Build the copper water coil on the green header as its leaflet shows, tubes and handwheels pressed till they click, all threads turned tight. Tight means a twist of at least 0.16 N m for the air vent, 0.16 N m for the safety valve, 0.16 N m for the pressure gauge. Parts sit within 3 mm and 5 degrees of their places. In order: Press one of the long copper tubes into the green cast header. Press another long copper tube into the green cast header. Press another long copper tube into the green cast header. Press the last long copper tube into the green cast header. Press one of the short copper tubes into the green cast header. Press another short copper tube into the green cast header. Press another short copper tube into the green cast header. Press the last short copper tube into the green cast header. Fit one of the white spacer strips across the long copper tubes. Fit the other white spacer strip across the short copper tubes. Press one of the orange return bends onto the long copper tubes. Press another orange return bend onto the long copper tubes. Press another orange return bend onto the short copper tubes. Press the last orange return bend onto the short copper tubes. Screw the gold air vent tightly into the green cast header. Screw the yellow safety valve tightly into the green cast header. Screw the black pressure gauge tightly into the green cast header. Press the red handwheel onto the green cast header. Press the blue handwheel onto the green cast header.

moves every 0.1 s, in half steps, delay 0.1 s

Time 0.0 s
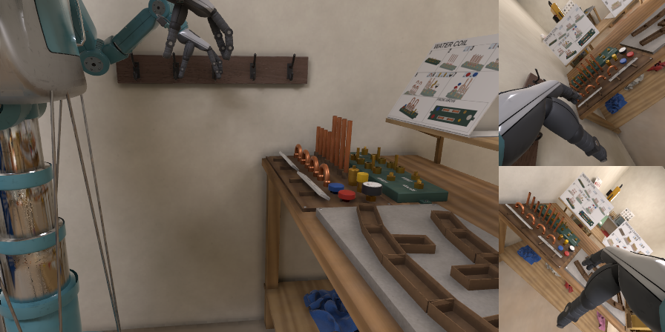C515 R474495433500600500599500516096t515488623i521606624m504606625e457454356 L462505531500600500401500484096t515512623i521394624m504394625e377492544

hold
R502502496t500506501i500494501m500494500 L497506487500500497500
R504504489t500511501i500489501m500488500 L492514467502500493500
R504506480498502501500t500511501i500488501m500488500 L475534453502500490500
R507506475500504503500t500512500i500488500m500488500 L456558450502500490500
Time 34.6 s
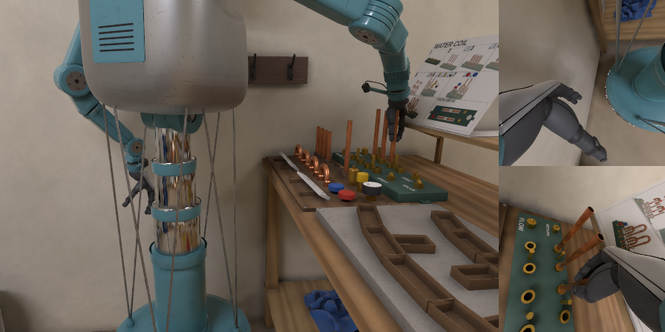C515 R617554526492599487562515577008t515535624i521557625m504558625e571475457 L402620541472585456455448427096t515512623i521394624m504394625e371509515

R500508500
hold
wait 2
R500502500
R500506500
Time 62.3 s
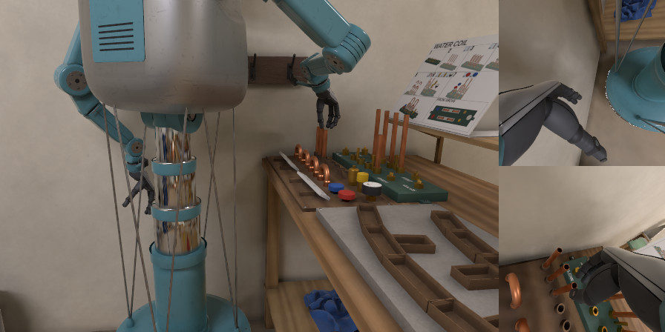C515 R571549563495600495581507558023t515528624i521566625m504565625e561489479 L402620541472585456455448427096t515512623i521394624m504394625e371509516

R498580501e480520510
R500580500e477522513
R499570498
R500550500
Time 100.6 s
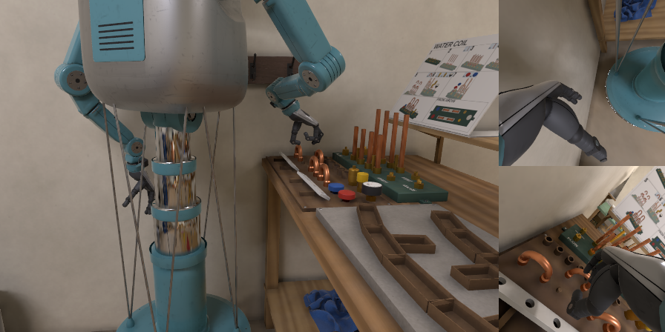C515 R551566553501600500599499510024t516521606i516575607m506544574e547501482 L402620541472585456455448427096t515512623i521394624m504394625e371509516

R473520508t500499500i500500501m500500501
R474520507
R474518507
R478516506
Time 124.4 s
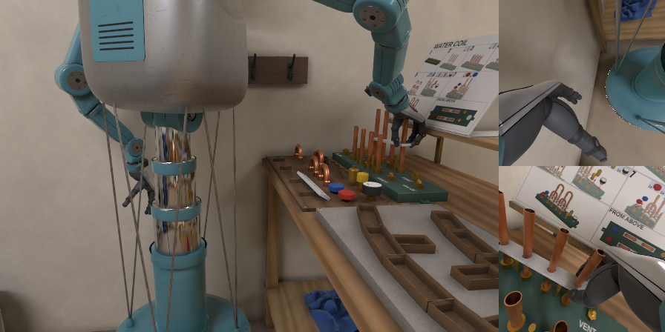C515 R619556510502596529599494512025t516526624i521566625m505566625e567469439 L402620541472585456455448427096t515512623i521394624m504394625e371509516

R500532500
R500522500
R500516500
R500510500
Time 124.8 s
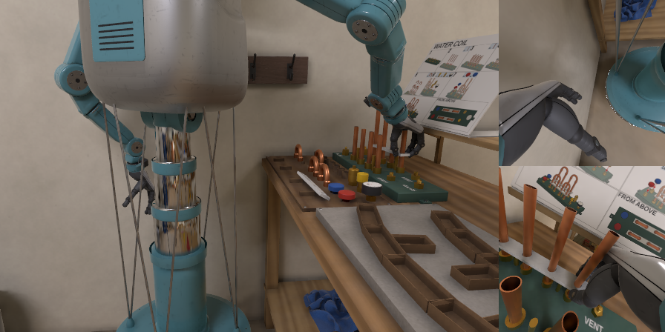C515 R619562510502596529599494512025t516526624i521566625m505566625e565475441 L402620541472585456455448427096t515512623i521394624m504394625e371509516

hold
hold
R500498500t500512497i500494498m500496499
R500496500t500504500i500498500m500499500
R500494500t500499500i500501500m500501500
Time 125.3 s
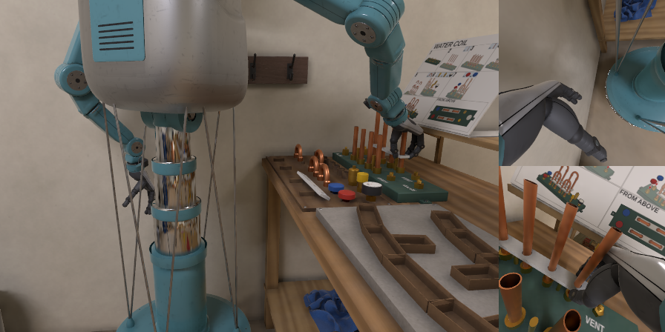C515 R619563510502596529599494512025t516526624i521566625m505566625e565476442 L402620541472585456455448427096t515512623i521394624m504394625e371509516

R500490500t500499500i500501500m500501500
R500472500t500498500i500502500m500502500
R500450500t500498500i500502500m500502500
R500422500t500497500i500502500m500503500e523432480
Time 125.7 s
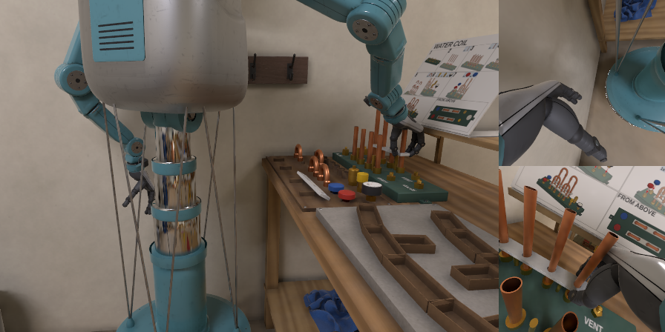C515 R619560510502596529599494512029t515524624i521568625m505568625e565474441 L402620541472585456455448427096t515512623i521394624m504394625e371509516

R500402500t500498500i500502500m500504500
R500392500i500502500
R497392500t500503500i500499500m500497500
R487408498i500499500m500498500
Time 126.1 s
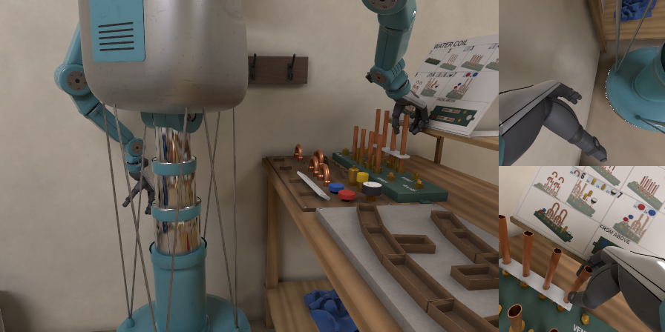C515 R619542510503596529599494512035t515522624i521571625m505572625e570458436 L402620541472585456455448427096t515512623i521394624m504394625e371509516

R475432496498500501500t500508499i499496500m500497499
R454472493494500502500t500502500i500498500m500498500
R434510489489500502500t500504500i500498500m500498500
R417540485487500501500t500499501
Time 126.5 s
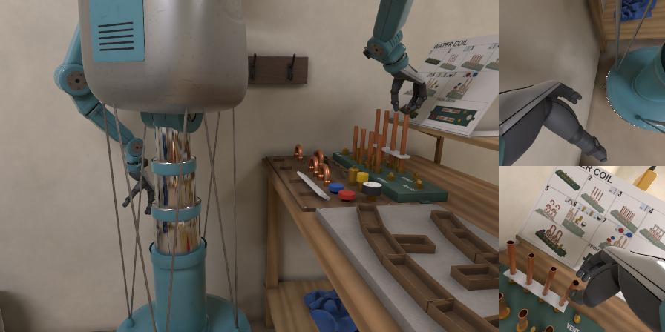C515 R614527509502596528599494512026t515527624i521568625m505569625e570444433 L402620541472585456455448427096t515512623i521394624m504394625e371509516

R412554484489502502500t500504500i500497500
R407560486489502502500t500498500i500500501
R406562484486500502500
R406562484486500502500
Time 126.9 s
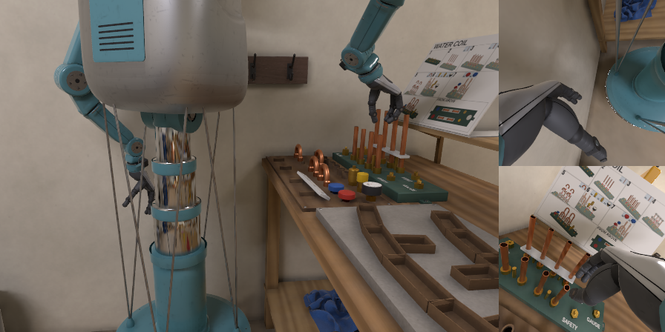C515 R596537505502598519599496511023t516529624i521566625m505567625e570449433 L402620541472585456455448427096t515512623i521394624m504394625e371509516

R408562483489500502500
R409560484489502502500
R409560484486502502500
R410558486486500502500
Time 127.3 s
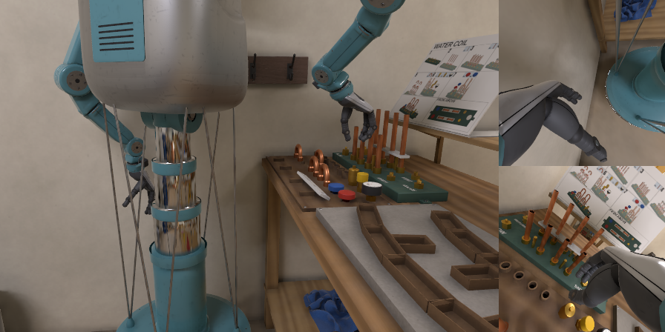C515 R577550501501599510599498511027t515526624i521567626m505567625e567463434 L402620541472585456455448427096t515512623i521394624m504394625e371509516

R416554486489500502500
R431544489492500499500e472556511
R450532491493500501500
R475518496
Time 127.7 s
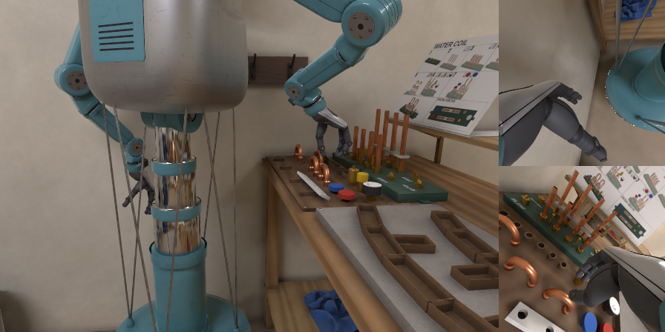C515 R560561498500600502599499510027t515526624i521567626m505567625e561478436 L402620541472585456455448427096t515512623i521394624m504394625e371509516

hold
hold
hold
R501512502
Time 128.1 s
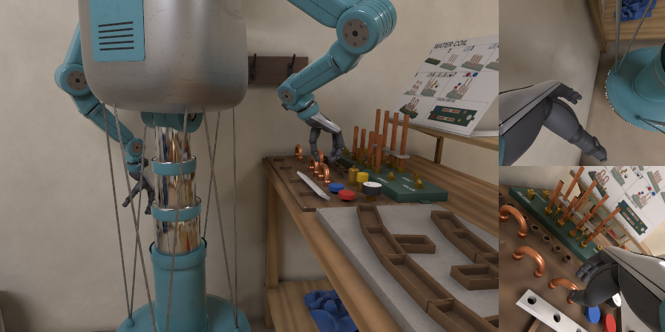C515 R556563497500600500599500511027t515526624i521567626m505567625e559481436 L402620541472585456455448427096t515512623i521394624m504394625e371509516

R500526503t500502500i500495499m500498500
R498528501t500508500i500493499m500492500
R500522500t500511500m500490500
R500512500t500507500i500496500m500495500
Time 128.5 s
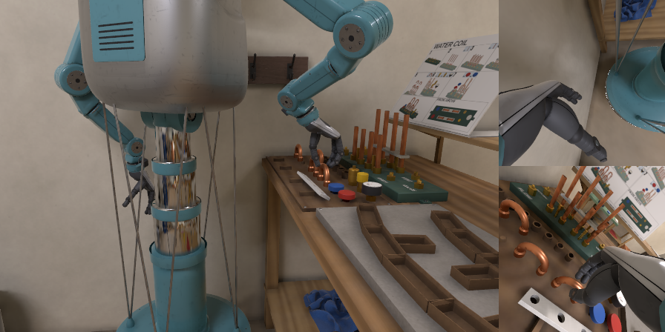C515 R556568497500600500599500511018t515530624i521562625m505563625e558483437 L402620541472585456455448427096t515512623i521394624m504394625e371509516

Ri500496500m500496500
Rt500500499i500501500m500499499
Rt500505498i500498499m500497499
Rt501510497i500496498m500497498
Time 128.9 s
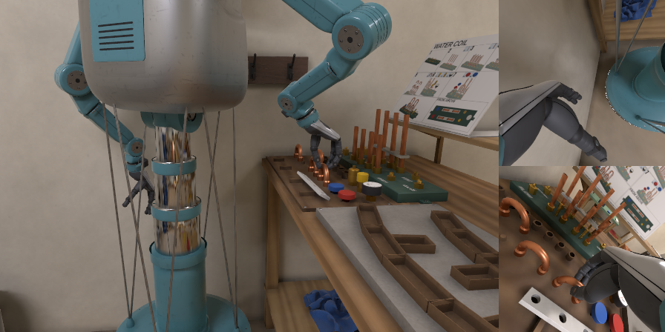C515 R556569497500600500599500511013t515532624i521561625m505560625e557484437 L402620541472585456455448427096t515512623i521394624m504394625e371509516

Rt501512497i499494498m500496499
Rm500496498
hold
Ri500494498
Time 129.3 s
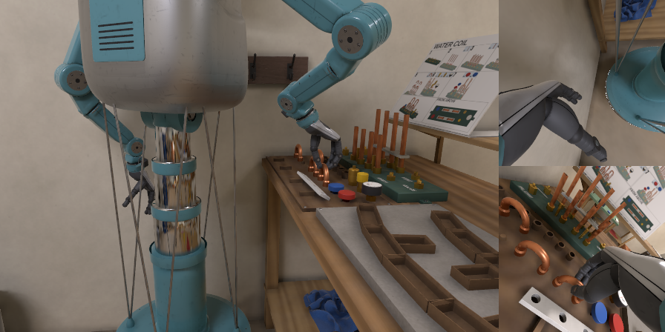C515 R556569497500600500599500511010t516535624i521560625m504560625e557484437 L402620541472585456455448427096t515512623i521394624m504394625e371509516

hold
Rt500510497
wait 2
R500484500
R503470500
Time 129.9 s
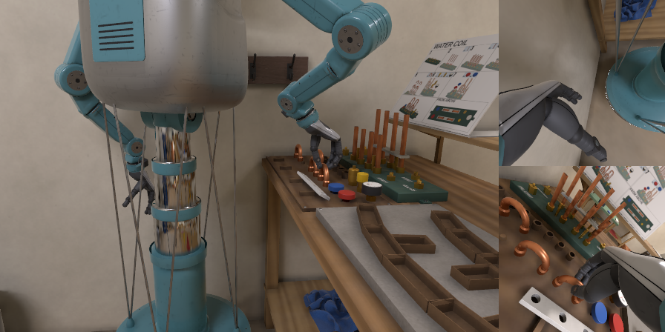C515 R556569497500600500599500511010t515535624i521560625m504560625e557484437 L402620541472585456455448427096t515512623i521394624m504394625e371509516

R514468501
R527480503
R542500506500500497500
R549516505
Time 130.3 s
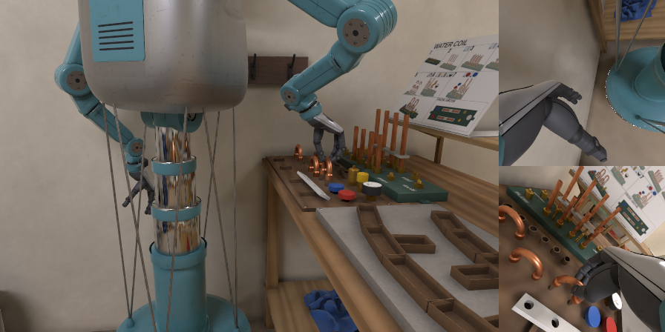C515 R559563497500600500599500511010t515535624i521560625m504560625e560480436 L402620541472585456455448427096t515512623i521394624m504394625e371509516

R544520504
R532518503
R517514501
R506510500
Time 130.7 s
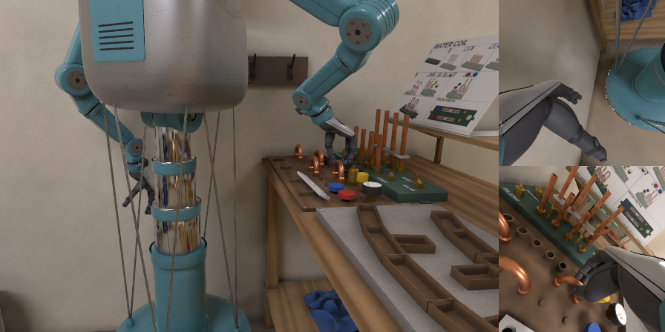C515 R568567499501600500599499510010t515535624i521560625m504560625e561479437 L402620541472585456455448427096t515512623i521394624m504394625e371509516

R500506500500500497500
R500506500
R500504500500500500500
hold
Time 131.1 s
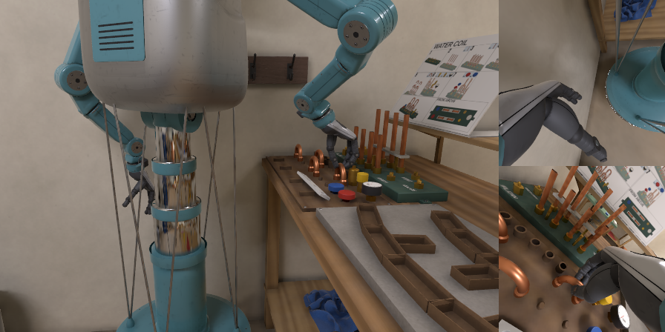C515 R569569499502600500599498510010t515535624i521560625m504560625e560481437 L402620541472585456455448427096t515512623i521394624m504394625e371509516

hold
Rt500508498i500496499m500497499
Rt500503500i500499500m500499500
Rt500499500i500501500m500501500
Rt500499500i500501500m500501500
Rt500498500i500502500m500502500
Rt500498500i500503500m500503500
Rt500494500i500506500m500506500
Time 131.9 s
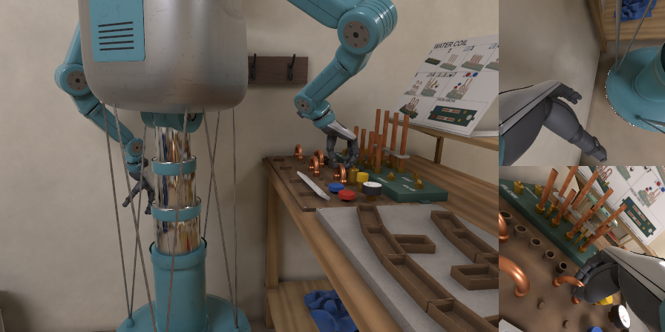C515 R569569499501600500599499510015t515532624i521562625m504562625e560480437 L402620541472585456455448427096t515512623i521394624m504394625e371509516

Rt500494500
Ri500503500
hold
Rm500501500
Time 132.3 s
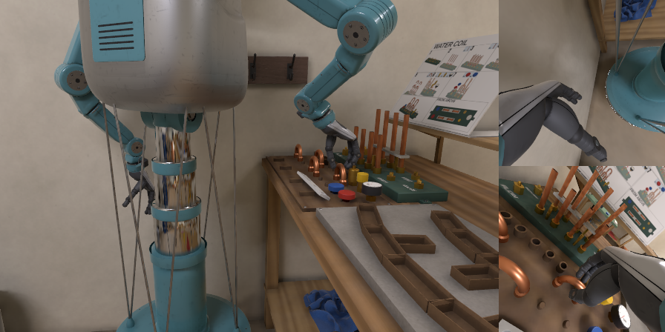C515 R569569499501600500599499510026t515526624i521567625m504567625e560481437 L402620541472585456455448427096t515512623i521394624m504394625e371509516

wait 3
R500496500
R500476500
R500454500
R500446500
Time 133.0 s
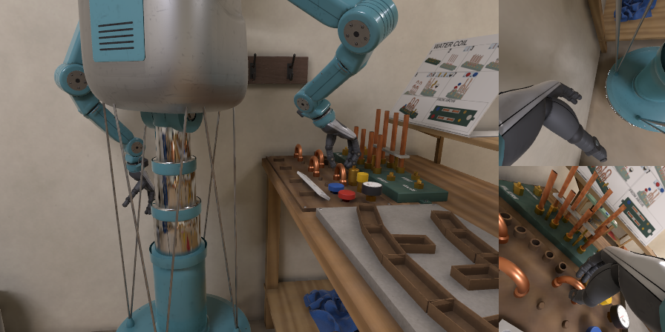C515 R569567499501600500599498510026t515526624i521567625m504568625e561479437 L402620541472585456455448427096t515512623i521394624m504394625e371509516

R500452500
R499472498
hold
hold
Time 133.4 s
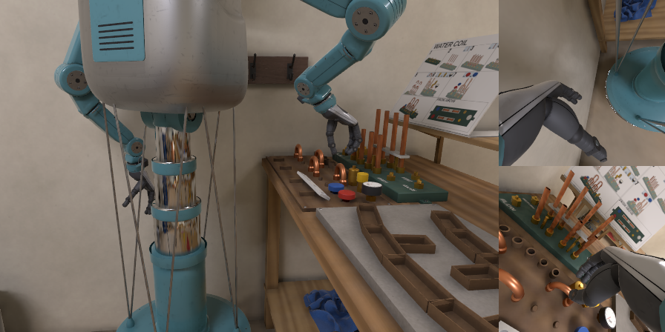C515 R569558499502600500599498511026t515526624i521567625m504568625e563474436 L402620541472585456455448427096t515512623i521394624m504394625e371509516

hold
Rt500498500i500502501
Rt500491502i499512503m500492494
Rt500478502i497525502m501481478
Rt500468499i495532498m501479463
Rt500471497i495526496m501487461
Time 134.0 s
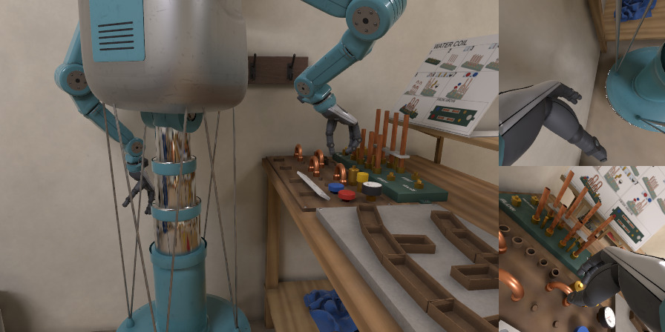C515 R568558498501600500599499510037t515517626i520580628m505558617e563474436 L402620541472585456455448427096t515512623i521394624m504394625e371509516

Ri498514496m501495473
Ri498505498m501498487
Rm500499494
hold
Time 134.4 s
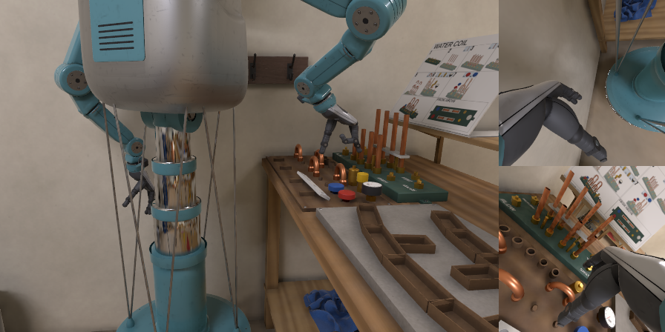C515 R568558498501600500599499510069t515489623i516602625m506544577e563474436 L402620541472585456455448427096t515512623i521394624m504394625e371509516

R499500498t500509501i499495500
R495504497t500515501i500489500
R492508494t500515499i500490500
R488512492t500511494i500494498
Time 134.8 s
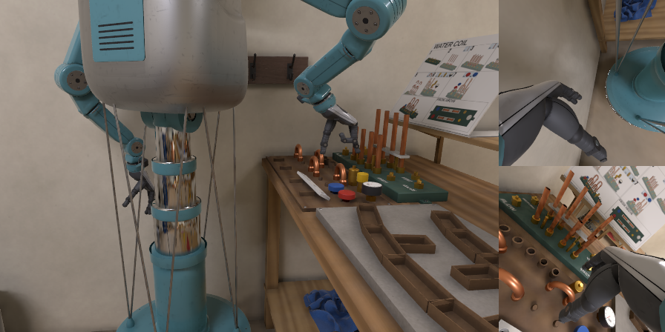C515 R568558498501600500599499510059t515496624i515596627m506544574e563474435 L402620541472585456455448427096t515512623i521394624m504394625e371509516

R484514490t500511487i500493490e498504501
R478516487t501511484i501488482
R478518487500498500500t501510488i501489484
R474522483t501505494i501493491
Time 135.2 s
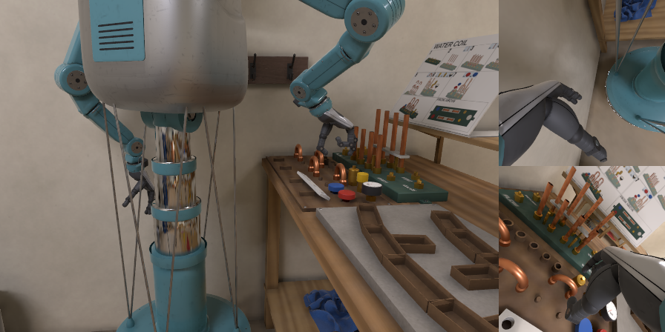C515 R565561496502600500599498510035t516513613i515582616m506544574e562475435 L402620541472585456455448427096t515512623i521394624m504394625e371509516

R474522483t500503498
R471524483t500503499i500500499
R471524483t500505499i500498499m500500498
R471524483501498502500t500500499i500499500m501500500
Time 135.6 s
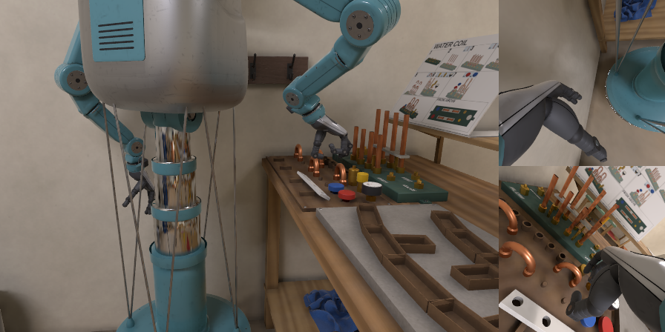C515 R559565493501600500599499511026t516519607i516575607m506544574e560478434 L402620541472585456455448427096t515512623i521394624m504394625e371509516

R471524483500498503500t500501500i500496500m500500499
R474522483t500503499i501495499m500500497
R476520484t500499500i500501500m500500501
R477518486
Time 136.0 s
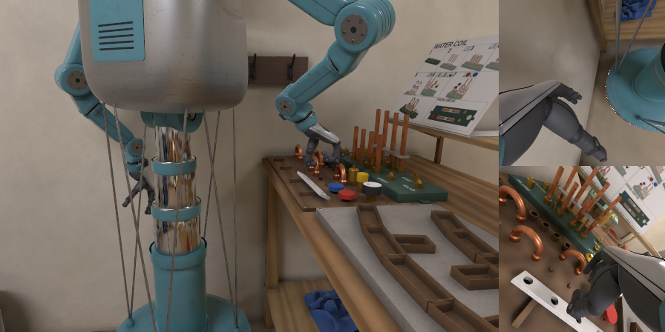C515 R554570489500600500599500512022t516521606i517572607m506544573e557481433 L402620541472585456455448427096t515512623i521394624m504394625e371509516

R481516487t500497501
R484514490500498500500
R486512493
R489508494
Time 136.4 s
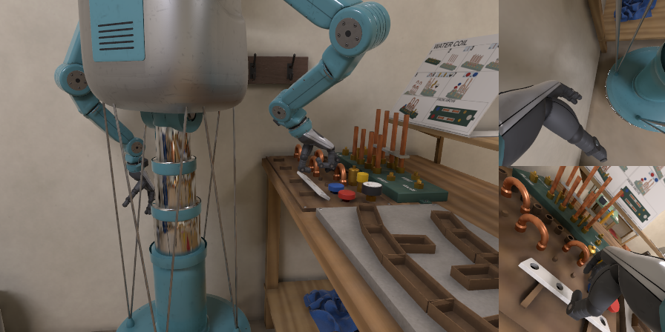C515 R549574486500600500599500513025t516519606i516575607m506544574e555483432 L402620541472585456455448427096t515512623i521394624m504394625e371509516

R493506495
hold
hold
hold
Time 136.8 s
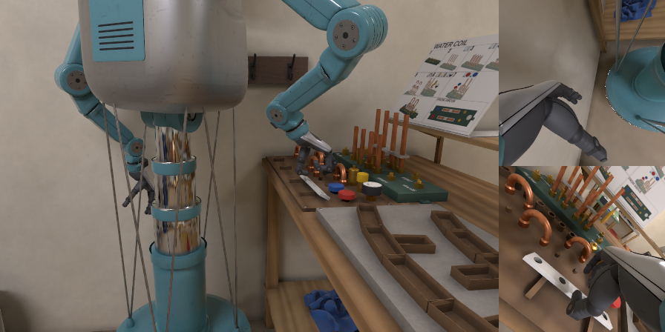C515 R548575485500600500599500513025t516519607i516575607m506544574e554484432 L402620541472585456455448427096t515512623i521394624m504394625e371509516

R493512498
R487526498
R487530498
R494524500
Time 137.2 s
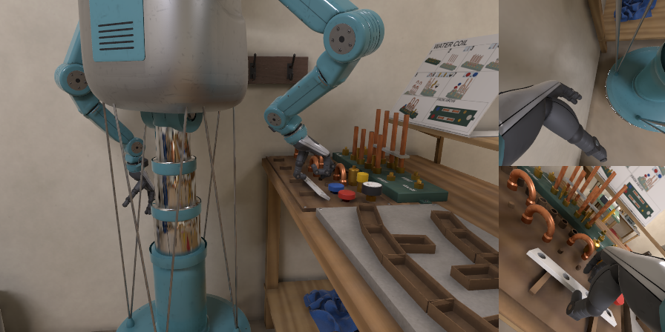C515 R546578485500600500599500513025t516519607i516575607m506544574e552486432 L402620541472585456455448427096t515512623i521394624m504394625e371509516

R503518500
R511512501t500502500i500498501
R514506504t500501500i500499500m500500499
R514504504t500504499i500496499m500500498
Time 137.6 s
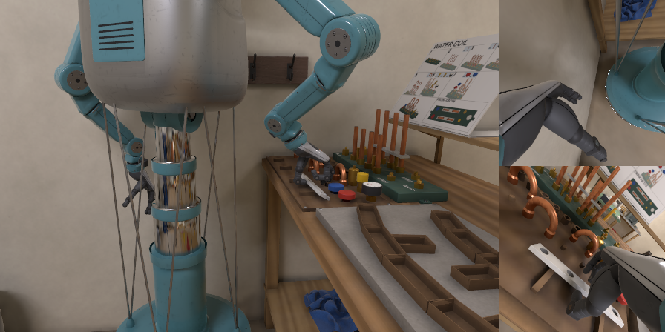C515 R547582485500600500599500513024t516520607i516574608m506544574e551488433 L402620541472585456455448427096t515512623i521394624m504394625e371509516

R508502501t500499500i500499500m499500500
Rt500501500i500498500m500499500
Rt501503499i501496499m500500497
R500500500t501500500i500500501m500500501
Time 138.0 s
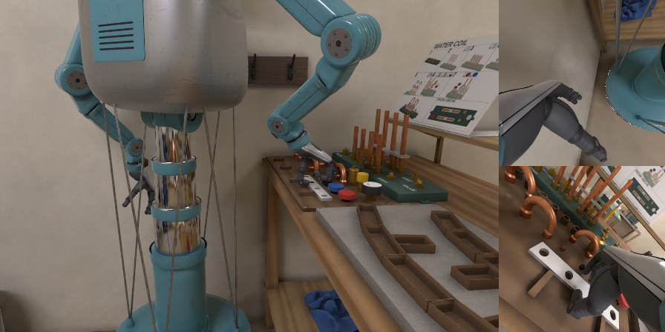C515 R549582485500600500599500513021t516521606i517572607m506543574e551488433 L402620541472585456455448427096t515512623i521394624m504394625e371509516

Rt501500500
Rt500499501
Ri500501500
R500500500500502500500
R497502500500504500500
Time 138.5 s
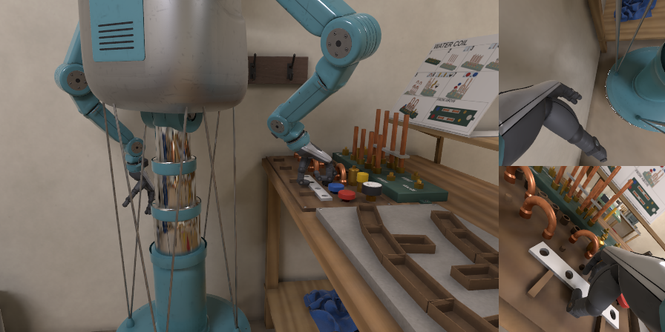C515 R549582485500600500599500513021t517522607i517572608m506543575e551488433 L402620541472585456455448427096t515512623i521394624m504394625e371509516

R494506500500506500500
R494510500
R497508500
R500504500
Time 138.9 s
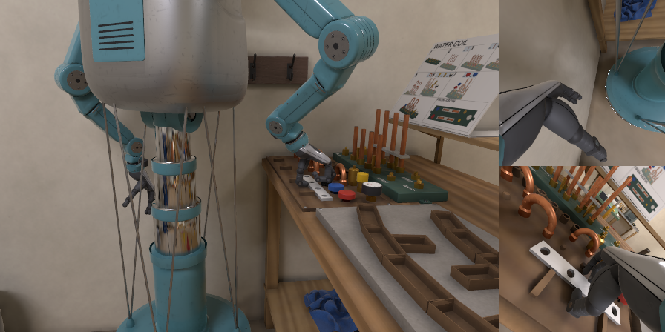C515 R548583485500600500600500510021t517522607i517572608m506543575e550489433 L402620541472585456455448427096t515512623i521394624m504394625e371509516

hold
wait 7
Rt500505500i500495500
hold
R500502500i500495500
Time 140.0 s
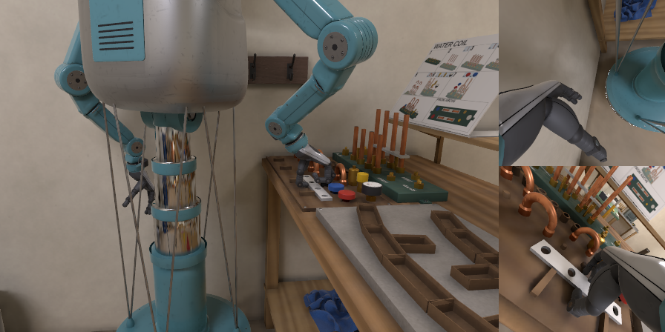C515 R548584485500600500600500510018t517524607i517570608m506543575e550490433 L402620541472585456455448427096t515512623i521394624m504394625e371509516

Ri500496500
Rt500500499i501497499m500500499
R498502501t500503498i501494497m500500497
Rt500507497i501492496
Rm500500497
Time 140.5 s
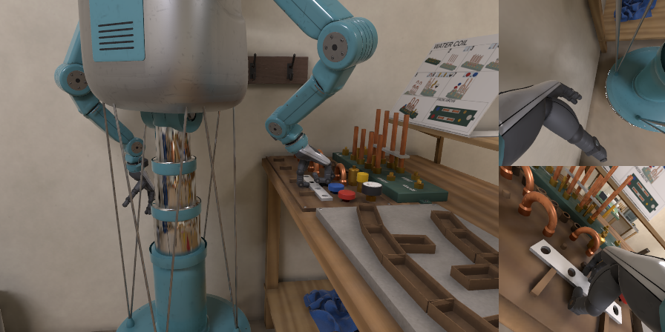C515 R548584485500600500600500510015t517525606i517567607m506543573e550490434 L402620541472585456455448427096t515512623i521394624m504394625e371509516

Rt501509497i501491497m500500497
R501502502m500500497
Rm500500497
Rm501500497
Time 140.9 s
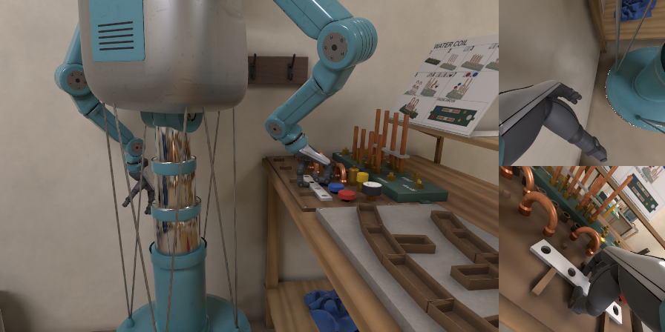C515 R548584485500600500600500510014t517526606i517567607m506544569e549490434 L402620541472585456455448427096t515512623i521394624m504394625e371509516

hold
Rm500500497
R501500502
Rm500500497
R501502502
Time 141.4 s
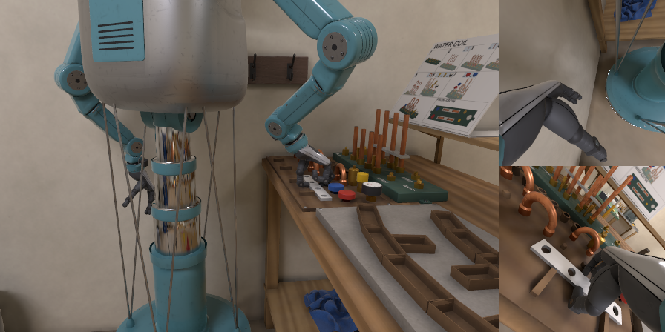C515 R548584485500600500600500510014t517526606i517567608m506544565e549490434 L402620541472585456455448427096t515512623i521394624m504394625e371509516

hold
Rm500501499
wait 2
R501494502
R501486502
R500480500t500507498i501492497
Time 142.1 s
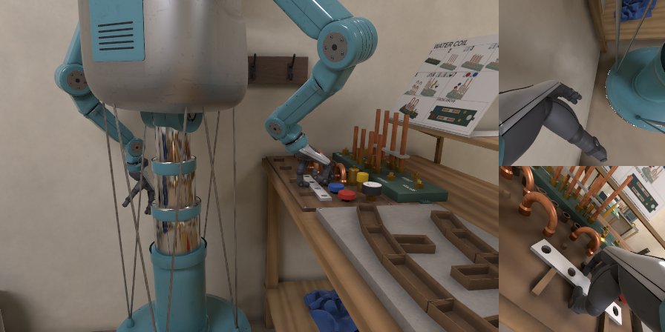C515 R548583485500600500600500510014t517526606i517567608m507545563e550490433 L402620541472585456455448427096t515512623i521394624m504394625e371509516

R500476500t500504498i501495498m500501500
R503466503t500503499
R508454506t500504498
R520438517t500505498i501494498
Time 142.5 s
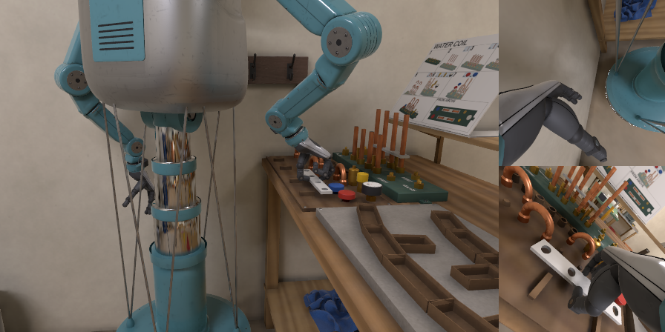C515 R548578486500600500599500510015t517526607i517567608m507545563e552487432 L402620541472585456455448427096t515512623i521394624m504394625e371509516

R535428531i501493497
R551430546t500507497i501492497
R562440555t500508497
R568450560i501491496e534476526
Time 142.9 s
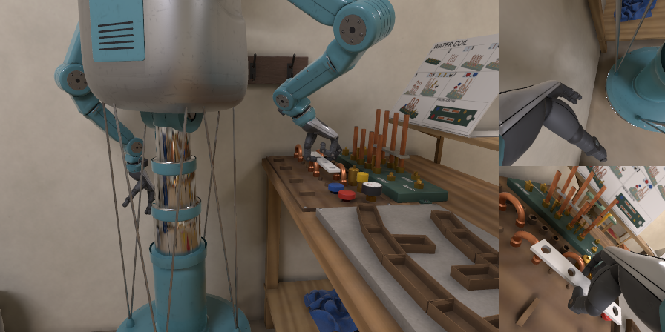C515 R554565492500600500599500510015t517526607i517567608m507545563e558480433 L402620541472585456455448427096t515512623i521394624m504394625e371509516

R571456563
R572464564i502491496
R572468567
R572470567
